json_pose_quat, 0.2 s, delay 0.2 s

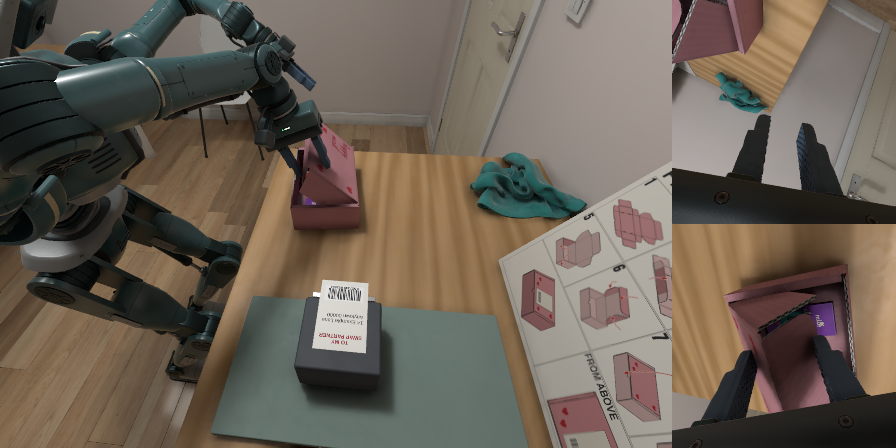R 530 -55 141, 34 0 -94, -94 1 -34, 52. L 519 227 183, 75 -21 -62, 6 96 -26, 25. Base. Camera 578 -577 539, 0 67 -74, 100 -2 -2
{"right": {"position": [0.530, -0.055, 0.141], "rotation": [0.123, -0.694, 0.698, -0.125], "gripper": 0.052}, "left": {"position": [0.519, 0.227, 0.183], "rotation": [0.414, -0.027, 0.900, -0.130], "gripper": 0.025}, "base": [0.000, 0.000, 0.000]}

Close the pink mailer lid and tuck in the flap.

{"right": {"position": [0.533, -0.054, 0.141], "rotation": [0.197, -0.677, 0.680, -0.200], "gripper": 0.032}, "left": {"position": [0.571, 0.223, 0.183], "rotation": [0.290, -0.058, 0.895, -0.334]}}
